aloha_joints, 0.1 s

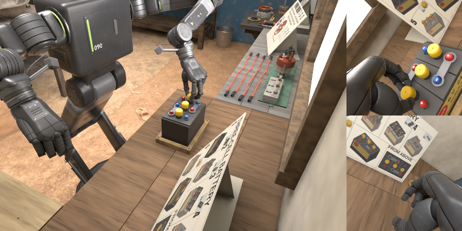R joints 128 106 -114 135 -107 74 -148, 324 -393 238, 0 0 -100, 100 0 0, 20, tips 15 22 124, 15 72 126, 6 44 74, -10 41 66, -21 39 59. L joints 104 47 -117 136 45 -62 82, 369 116 153, 0 1 -100, -94 35 1, 18, tips 16 -29 124, 24 -62 125, 6 -63 125, -10 -41 56, -22 -41 51. Torso joints 341. Base. Camera 780 -587 671, -46 65 -61, 81 58 2
[1.810, 0.825, -2.041, 2.369, 0.788, -1.081, 1.439, 0.19, 0.016, -0.029, 0.124, 0.024, -0.062, 0.125, 0.006, -0.063, 0.125, -0.010, -0.041, 0.056, -0.022, -0.041, 0.051, 2.239, 1.850, -1.990, 2.360, -1.873, 1.287, -2.584, 0.21, 0.015, 0.022, 0.124, 0.015, 0.072, 0.126, 0.006, 0.044, 0.074, -0.010, 0.041, 0.066, -0.021, 0.039, 0.059, 0.341, 0.000, 0.000, 0.000]

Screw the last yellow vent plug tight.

[1.937, 0.889, -2.181, 2.295, 0.977, -0.696, 0.922, 0.03, 0.017, -0.047, 0.119, 0.023, -0.053, 0.122, 0.006, -0.056, 0.122, -0.010, -0.042, 0.056, -0.022, -0.041, 0.051, 2.242, 1.850, -1.982, 2.358, -1.865, 1.294, -2.587, 0.21, 0.015, 0.022, 0.124, 0.015, 0.071, 0.126, 0.006, 0.044, 0.074, -0.010, 0.041, 0.066, -0.021, 0.039, 0.059, 0.338, 0.000, 0.000, 0.000]
